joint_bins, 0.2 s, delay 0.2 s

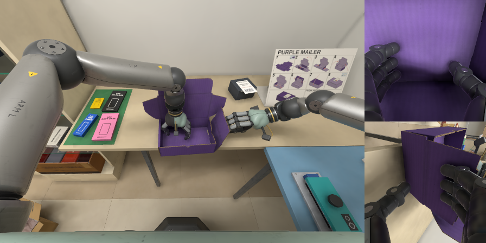R joints 85 70 -102 102 -36 41 36, 504 -206 100, 1 85 -53, -16 53 83, 43, tips 0 -31 145, 23 30 147, 0 29 146, -23 29 146. L joints 100 9 -116 87 -66 12 76, 535 24 18, -1 -1 -100, 3 100 -1, 73, tips 0 43 144, 23 -43 146, 0 -47 146, -23 -44 146. Torso joints 672. Base. Head 0 50. Camera 129 -3 593, 64 0 -77, 0 -100 0

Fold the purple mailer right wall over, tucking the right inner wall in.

142 114 122 144 117 92 148 102 128 127 128 128 129 128 128 128 128 128 128 128 128 128 128 128 128 128 128 144 128 128 128 128 128 128 128 128 128 128 128 128 128 128 128 128 128 128
